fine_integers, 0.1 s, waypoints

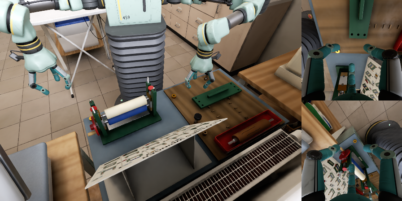R 468 -328 980, -1 0 -100, -69 72 1, 67, tips 0 -42 147, 36 20 146, -36 21 147. L 427 254 874, 0 1 -100, 63 77 1, 67, tips 0 42 147, 36 -21 147, -35 -20 146. Base. Camera 938 -23 1369, -66 7 -75, 13 99 -2
46819,-32822,97975,11660,-29115,-71,6666,0,-4175,14712,3567,2047,14643,-3555,2064,14667,42738,25378,87385,-10572,-29537,-137,6696,0,4193,14653,3625,-2062,14675,-3532,-2044,14635,0,0,0

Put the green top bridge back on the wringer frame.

46832,-32877,97976,11588,-29119,-34,6633,0,-4234,14668,3523,2114,14644,-3588,2074,14672,41036,35131,82843,-15698,-27173,-107,6723,0,4195,14628,3619,-2051,14682,-3490,-2034,14647,-1,-5,-1
